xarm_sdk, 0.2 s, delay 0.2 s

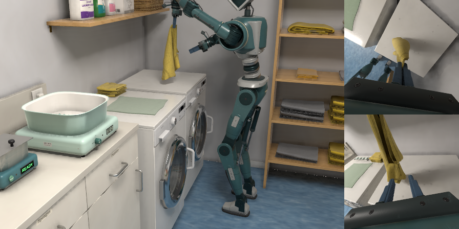R 453 -92 235, 79 44 -42, 50 -87 3, 37. L 542 6 418, 11 0 -99, 46 -89 5, 3. Base. Camera -646 2468 703, 42 -85 -32, -90 -44 0
right.set_servo_cartesian([453.4, -91.7, 235.2, 176.2, -65.1, 33.4])
right.set_gripper_position(282)
left.set_servo_cartesian([542.1, 6.2, 417.6, 177.2, -5.4, 27.6])
left.set_gripper_position(20)
base.move(0.0, 0.0, 0.0)

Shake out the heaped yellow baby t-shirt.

right.set_servo_cartesian([483.4, -59.5, 248.3, 161.7, -62.4, 38.4])
left.set_servo_cartesian([542.2, 6.4, 417.6, 177.1, -5.4, 27.6])
left.set_gripper_position(0)
base.move(-0.1, 0.0, 0.0)
